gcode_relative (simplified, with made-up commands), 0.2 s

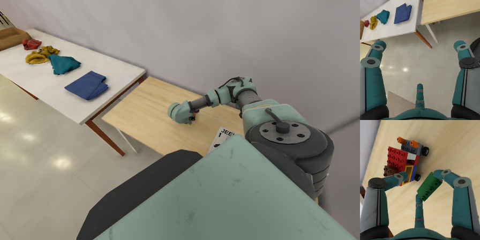R 460 -336 109, 33 -42 -85, -52 67 -53, 64, tips 0 -38 147, 37 19 147, -37 19 147. L 346 465 496, 66 -35 -66, -56 -82 -12, 142, tips 0 82 147, 71 -41 147, -71 -41 147. Base. Head -35 55. Camera 83 -40 757, 47 -33 -82, -57 -82 0

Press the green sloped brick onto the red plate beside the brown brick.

T1 G91 G1 X2.0 Y-7.4 Z14.1 A0.0 B0.2 C-7.8 S49.9
T1 M100 (index) -2.9 0.3 -1.1
T1 M100 (middle) 2.1 -0.2 -1.1
